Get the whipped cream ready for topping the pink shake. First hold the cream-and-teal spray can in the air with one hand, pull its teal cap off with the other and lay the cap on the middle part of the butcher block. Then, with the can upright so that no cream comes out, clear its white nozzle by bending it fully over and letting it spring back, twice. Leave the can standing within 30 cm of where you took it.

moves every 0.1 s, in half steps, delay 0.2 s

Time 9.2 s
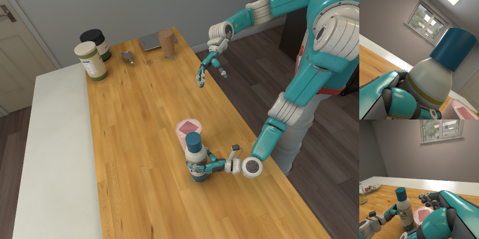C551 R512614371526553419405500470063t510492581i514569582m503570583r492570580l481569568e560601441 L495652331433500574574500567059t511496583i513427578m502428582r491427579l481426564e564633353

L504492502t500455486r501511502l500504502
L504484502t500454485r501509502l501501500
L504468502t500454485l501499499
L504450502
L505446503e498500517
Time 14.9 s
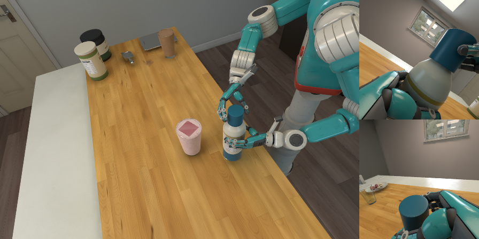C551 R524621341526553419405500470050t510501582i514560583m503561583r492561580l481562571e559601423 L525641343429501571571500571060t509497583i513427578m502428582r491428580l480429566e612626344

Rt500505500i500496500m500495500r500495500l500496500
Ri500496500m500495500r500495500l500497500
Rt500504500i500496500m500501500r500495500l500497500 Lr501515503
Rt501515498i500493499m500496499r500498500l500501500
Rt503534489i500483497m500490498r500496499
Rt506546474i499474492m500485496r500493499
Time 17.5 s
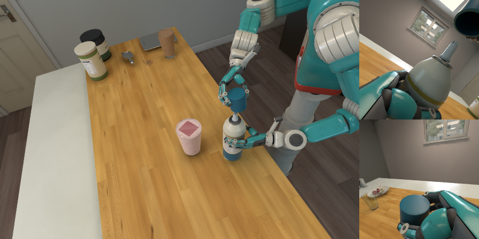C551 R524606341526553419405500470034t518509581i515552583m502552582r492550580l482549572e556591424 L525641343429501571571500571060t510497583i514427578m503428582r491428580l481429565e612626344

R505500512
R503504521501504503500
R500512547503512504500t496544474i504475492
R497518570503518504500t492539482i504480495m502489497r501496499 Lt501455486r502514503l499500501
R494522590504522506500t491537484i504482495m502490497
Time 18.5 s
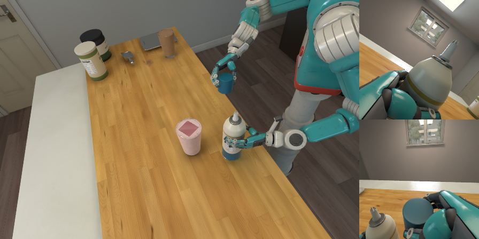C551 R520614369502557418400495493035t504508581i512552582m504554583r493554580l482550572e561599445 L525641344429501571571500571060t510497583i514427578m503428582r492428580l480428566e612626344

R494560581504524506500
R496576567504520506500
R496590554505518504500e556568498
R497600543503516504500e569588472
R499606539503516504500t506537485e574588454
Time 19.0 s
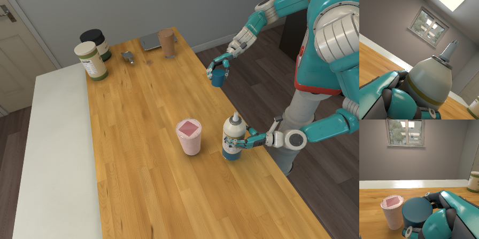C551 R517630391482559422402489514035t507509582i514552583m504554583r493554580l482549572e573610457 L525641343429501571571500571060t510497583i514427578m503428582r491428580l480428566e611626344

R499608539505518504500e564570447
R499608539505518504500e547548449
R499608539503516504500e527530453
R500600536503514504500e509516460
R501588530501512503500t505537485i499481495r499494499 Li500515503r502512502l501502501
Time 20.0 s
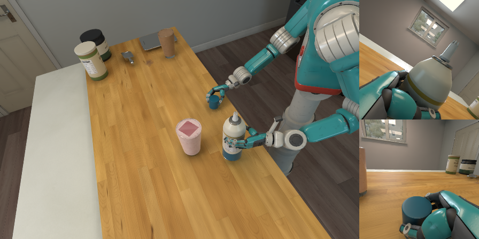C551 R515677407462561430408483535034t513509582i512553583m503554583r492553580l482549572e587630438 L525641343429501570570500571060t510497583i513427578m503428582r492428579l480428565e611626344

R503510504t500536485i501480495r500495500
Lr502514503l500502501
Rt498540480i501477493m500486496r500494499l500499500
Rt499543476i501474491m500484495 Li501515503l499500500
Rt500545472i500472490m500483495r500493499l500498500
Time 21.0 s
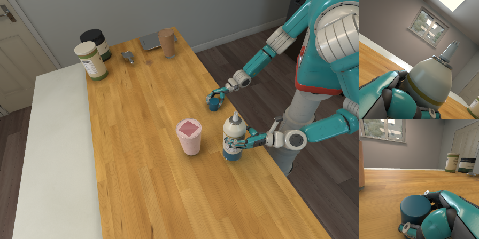C551 R515680407461561431408483536035t515509582i517553583m504554583r492552580l482547572e582628435 L525641343429500570570500571060t510497583i514427578m503428582r492428580l480428565e611626344

Rt498491499i500507500m500508500r500508500l500509500
Rt496485499i499515499m500514500r500513500l500515497
Rt496490500i498509500m500508500r500509500
Rt497497500i498502500m499501500
R504496502t498502500
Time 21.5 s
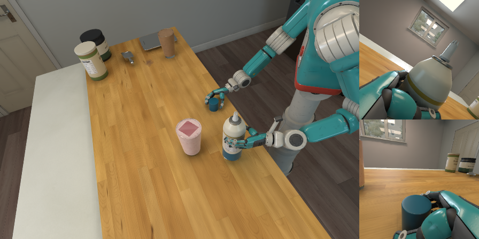C551 R515681407461561431408483536060t513496582i516566583m503566583r492563580l482561571e582628435 L525641343429501570570500571060t510497583i514427578m503428582r492428580l480429566e611626344

R505488503t499502500
R506472505t499501500 L502498505
R508450506498498499500t499501500 L502500514499504502500
R511430505497496501500 L500504531499510502500
R511412496498492504500 L499510553499520502500
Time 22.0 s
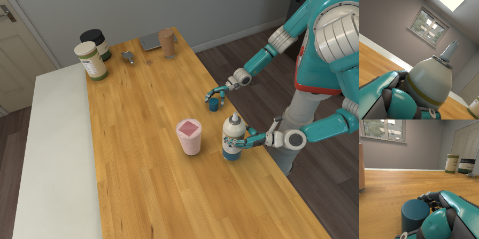C551 R515677407462561431408483536058t510496582i514565583m502565583r492565580l482565570e585629438 L525641344429500571571500571060t510497583i514427578m503428582r492427580l480429566e611626344

R511398487497488505500 L497514574499528502500
R510392476496484505500e519502511 L495518593497534501500
R509390467493482505500e505498509 L494520599497536501500
R509388462492480507500 L495522593499534502500
R510392461492480507500 L497522579499528502500
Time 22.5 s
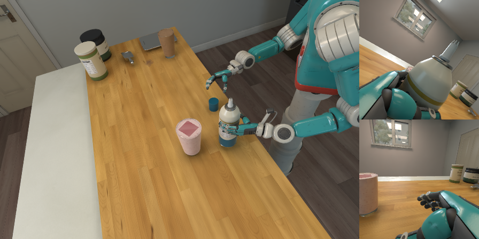C551 R517653404467558426406482527058t510497582i514565583m502565583r492565580l482565570e595631444 L524645362447500585585501553060t510497583i514427578m503428582r492428580l481429566e608628344

R512400452493478505500 L500524555497520501500r501512502l499502501
R514412440493478505500 L501524534498512499500
R516432426492478507500 L502520514
R519452416492476507500 L503516504i501515503r502515503l500501501
R520468414494478508500 L503510499
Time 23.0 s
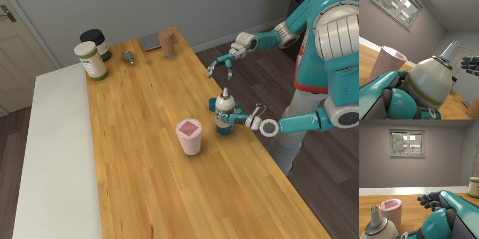C551 R520626389480551416403477509058t510497582i514565583m502565583r492565580l482565570e588629443 L523652378464501593593502536060t510497583i514427578m503428582r491428579l480429566e601632347

R517480424495482506500 L504508497500500500500
R510488447496488503500 Lr499512502l500502501
R506492470497492501500
R504496487 L501506498
Lt496455486r499513503l501500500
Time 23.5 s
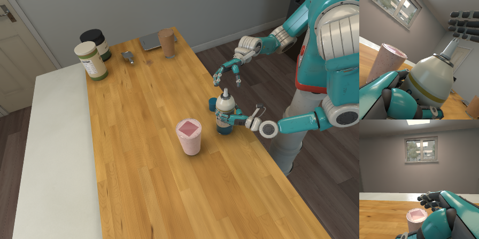C551 R523621373490547412404473496058t510497582i514565583m502565583r492565580l482565570e583629436 L524653378464500593593503536060t514498583i516427578m504428582r493429580l480429566e600633348

hold
R500500500
Rt500504500i500497500m500497500r500496500 Lt495455486r499510502
R501504498t500512500i500489500m500489500r500488500l500493503
R501508498i500489500m500489500
R502518501t500511500i500496500m500498499r500496500l500494502
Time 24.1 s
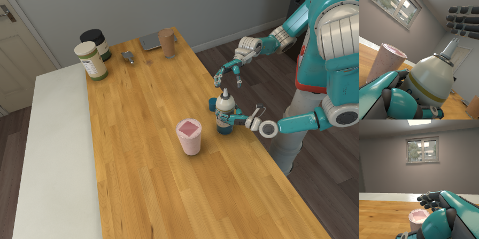C551 R524621372491547412404473496053t510500582i514562583m502563583r492563580l482565570e583628436 L524653378464501593593503536060t515497583i516427578m504428582r493428580l481429566e600633348

R504526502t500502500i500499500m500497500r500498500l500497500 Lt494455486r500511502l501500500
R505530503t501512498i500493499m500495499l500497500
R505532503t500499500i500499500m500498500l499499500
R504526502i500500499m500499500l499498500 Lr499512503l501501501
R502516501i500502500m500501500l500499500
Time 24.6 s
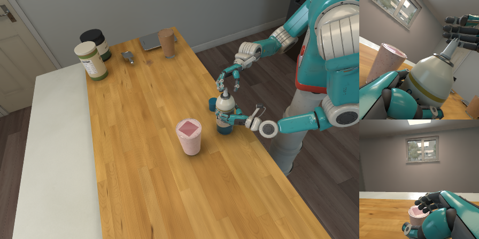C551 R524627373491547412404473496027t510515581i514551583m502552583r492554580l482556572e584629437 L524653378464501593593503536060t514497583i516427578m504428582r494428580l482429566e600633348

R504508500
R506502501 Li500514503m499524500r500511502
R514500503
R524500505
R528498507 L498504495
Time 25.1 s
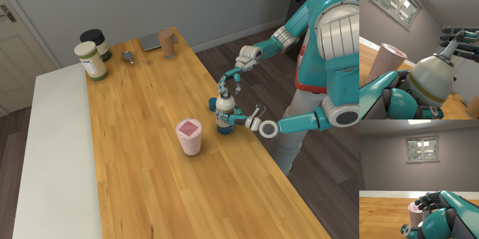C551 R526630374491547412404473496033t510510582i514553583m502553582r492554580l482555572e586630438 L524653378464501593593503536060t514497583i516427578m504428582r494428580l482428566e600633348

R528500507 L495504493t494454485
R522500504r500496500l500498500 L492504494
R518500504r500492499 L490504493t494453485i499512502m500521499r499509502
Rr500488499l502495501 Lr499507502l501500500
Rr500485500l503495501 Lt502450485i497516502m498515500r498499500l499502501
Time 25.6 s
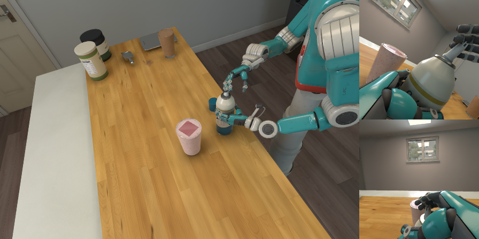C551 R532630375491547412404473495033t510509582i514553583m502553582r492564580l480558571e592632440 L523653378464500593593503536060t512500583i516430579m505431583r494430580l483429566e599633348

Rr500482499l503494501
Rr500480499l503493501 L494506495
Rr500478498l504493500
R501502498r501477497l504492500
R494502495r501476496l505492500
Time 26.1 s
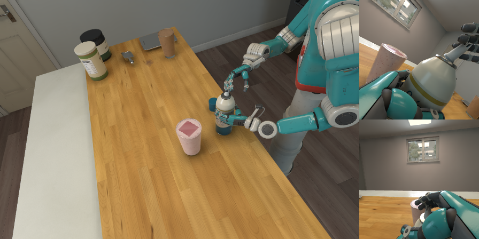C551 R532630375491547412404472495034t510509582i514553583m502553582r491564580l480557572e592632440 L523653378464501593593503536060t514501582i516431580m505431583r492429580l482431567e599633348

R480502490r500476495
R465500485r500476494
R459502484r500478494l504495500 L495504496
R465502485r500483494 Li498517502m499517500r500502500
R478500491l501500501 L500504496
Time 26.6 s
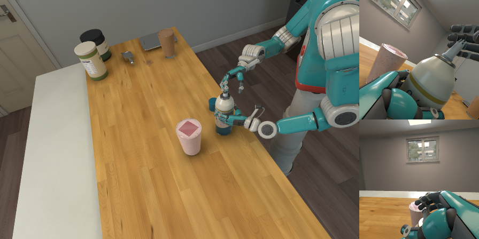C551 R527630374491547412404472495034t510509582i514553583m502553582r492549579l483551572e588630439 L523653378464501593593503536060t514499583i515429579m504430583r492428580l482430567e599633348

R488500497l499503500 Lt500452486i498518502r500504501
R498500499r500499499l498505500 Li498519502r501508502l500502501
R506500501r500502501l499505500
R516500503r500504502l499503500
R525500508r500505502 Lm499519500r500505501
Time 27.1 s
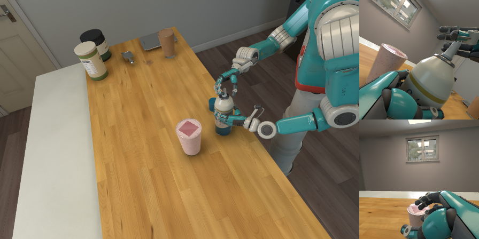C551 R523630372491547412404473495033t510509582i514553583m502553582r492538575l482552572e583629437 L522653378464501593593503536060t514498583i515429579m504429582r492429580l481430566e599633348

R531498510r499505502
R533500509r499506501 L498504495
R531500509r499503501 L495504493t499453486r501507502
R525500508r500499500 L492504494
R517500506 L492502494t499451485m499517500r500505501
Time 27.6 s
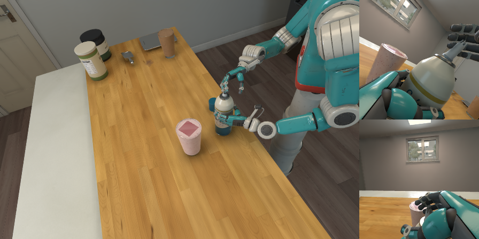C551 R529630374491547412404473496033t510509582i514553583m502553582r491556580l481558571e588631439 L522653377464501593593503536060t515499583i516429579m505430583r492429580l482431567e599633348

R510500503r501489500l503493501 Li498516501m499515499r500497499
Rr501486500l503492501 Lt501449485r500497499
Rr501484499l504492501
Rr501482499l504491501 Li497515502m498515500r500506501
Rr500481498
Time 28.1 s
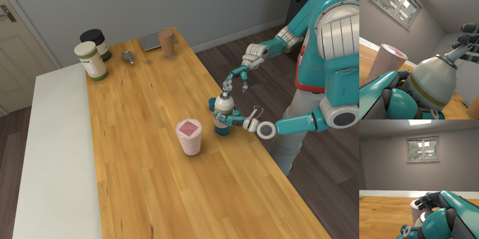C551 R531630375491547412404473495034t510509582i514553583m502553582r492563580l480558571e591631440 L522653377464501593593503536060t514501582i516431579m505431582r492428579l482431567e598633348

R497500496r500479498l505490501
R487500494r500479497l505490501 Lt501449485r500498500
R472500489r500478496l505490501
R459502484r500480495 L495504496
R460502483r500483494 Lt501451486i498517502r500505501
R470500488l503497500 Li499519502m499518500r500505501
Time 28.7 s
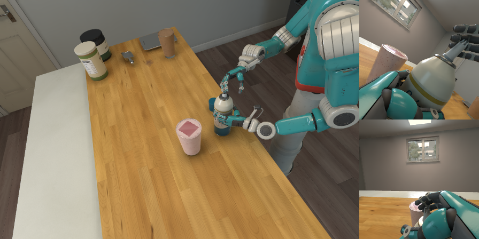C551 R527630374491547412404472495034t510509582i514553583m502553582r492552581l482551572e588630439 L521653377464501593593503536060t514499583i515430579m504430582r492428580l481431567e598633348

R486500493r500496498l502500500
Rr500499500l500504500 L502504496t499453486r500506501
Rr500502501l498505500
Rr500508503l498505500
Rr500510504l499504500
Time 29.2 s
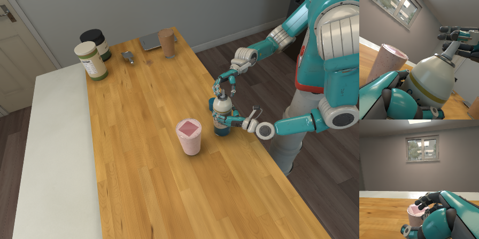C551 R521630372491547412404473496033t510509582i514553583m502553582r492540576l484549573e582628436 L521653377464501593593503536060t515499583i515429579m504429582r492429580l481431567e598633348

Rr499510503l499503499
Rr499506501
R499500497
R497500496
Rr500501500 Lt497453486l501502501
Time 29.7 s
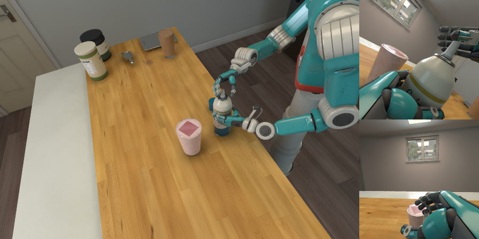C551 R521630372491547412404473496033t510509582i514553583m502553582r491552580l482554572e582628436 L521653377464501593593503536060t515499583i515429579m504429582r492429579l481431567e598633347

hold
hold
R503494499t500492500i500508500m500508500r500508500l500507499 L502500496t497467495i499513502m500512500r500504501l500501501
R503488499t500483499i500517499m500517500r500515500l500514496 L502496496t499492501i500503501m500503501r500501500l500501500
R503476499 L502494496t500502500i500499499m500499499r500499499l500499499
R504466502i500508499r500508500 L503492499t501503500i500496498m500497498r500496498l500497498
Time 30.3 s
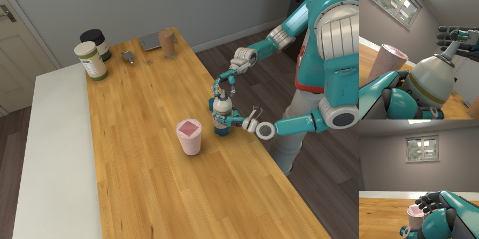C551 R521629371491547412404473496043t510505582i514558583m502557583r491558581l481559571e582628436 L521653377464501593593503536060t514499583i515428579m504429582r492429579l481430566e598633347

R505458512r500504500 Lt501505499i500492496m500494496r500494497l500495497
R507454521 Lt500517492i500488493m499486490r500486491l498488489
R508458535 L504498502t497522487i499490494m499487491r500489493
R509464546 Lt496516489r500491493
R508468557 L504498495i499497498
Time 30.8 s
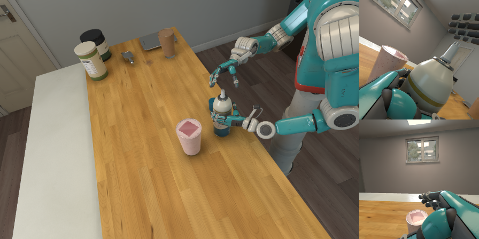C551 R521620374491547412404473496063t510492581i514570582m502570583r491570581l482568568e581627437 L521652376464501593593502536063t514513579i515418573m504418575r491418573l480421559e598633347

R509472560 L507498490m499499499l500499499
R508476553e508488539 L512496479
R509480542 L517496470
R507486528 L520496459
R505490518 L522494451
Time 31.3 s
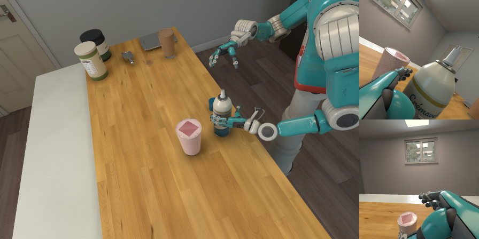C551 R522613388491547412404473496063t510492581i514570582m502570583r491570581l482568568e582624448 L522652373464501593593502536063t510524570i514413570m503413571r491412568l479417554e599632345

L522494446
R503498504 L523494449
L520496454e510488476
L518496462e506488478
L512496475e504492487
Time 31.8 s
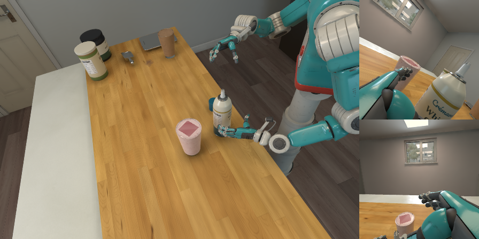C551 R523611391491547412404473496063t510492581i514570582m502570583r491570581l482568568e582622452 L527651360464501593593502536063t510524570i514413570m502412571r491412568l479417554e603629340

L509498486
hold
hold
L504498500
hold
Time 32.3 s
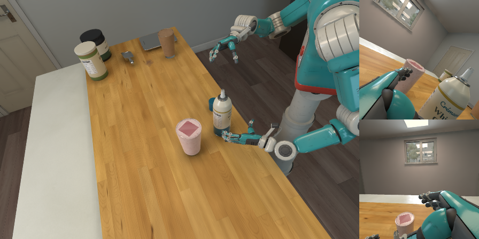C551 R523611391491547412404473496063t510492581i514570582m502570583r491570581l482568568e582622452 L529650355464501593593502536063t510524570i514413570m502412571r491412568l479417554e604627337

hold
hold
hold
R505498503
hold
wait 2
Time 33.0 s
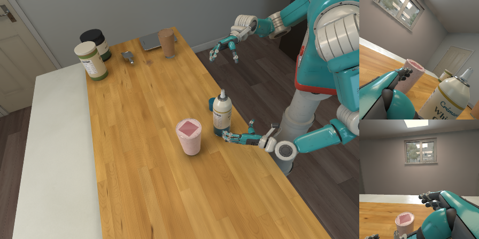C551 R523611391491547412404473496063t510492581i514570582m502570583r491570581l482568568e583622452 L529650355464501593593502536063t510524570i514413570m502412571r491412568l479417554e604627337

hold
hold
hold
hold
hold
